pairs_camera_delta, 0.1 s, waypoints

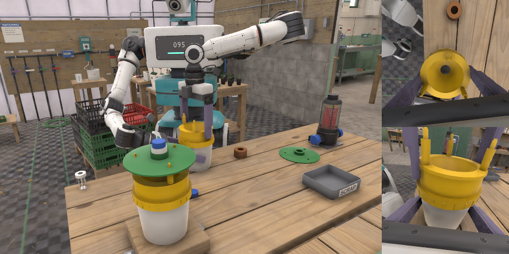R 22 90 933, 92 22 33, 25 32 -91, 109. L 18 11 904, 3 94 33, 62 24 -75, 113. Base. Camera 452, -3 -94 -34

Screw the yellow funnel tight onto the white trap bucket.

R: position x=+1 y=-1 z=+2 rotation rx=-0.1 ry=-3.1 rz=-1.0 grip=+19 | L: position x=+0 y=+0 z=+2 rotation rx=+0.2 ry=+3.2 rz=+1.2 grip=+14 | base forward=+0 left=+0 turn_left=+0.0
